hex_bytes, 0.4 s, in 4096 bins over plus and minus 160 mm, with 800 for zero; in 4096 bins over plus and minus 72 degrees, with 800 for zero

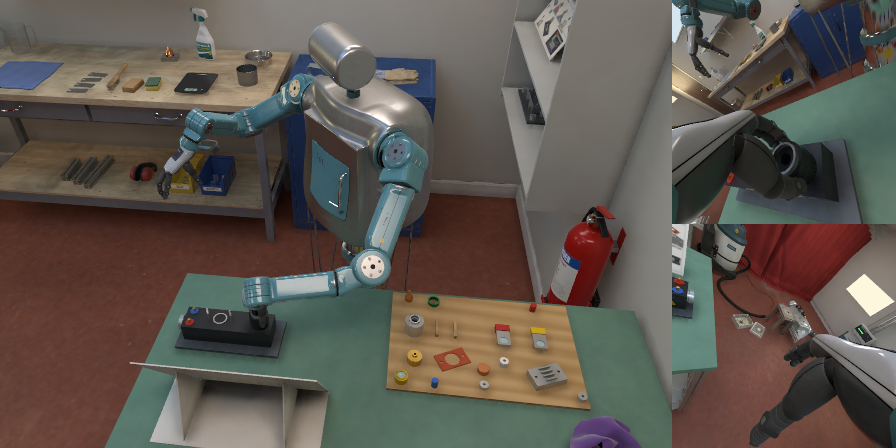R -504 1034 1438, 0 100 0, -83 0 -56, 96, tips 15 -12 123, 21 106 124, 4 106 125. L -232 1176 1033, 1 100 0, 44 0 -90, 50, tips 15 -13 125, 24 -78 125, 6 -78 125. Base. Camera 1283, -1 64 77, 100 1 0

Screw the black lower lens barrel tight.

80080080080080080000080080080080080080080080080080380080C7F97FF3616FF80180D7FF8017F37FF8007F47FF800800800
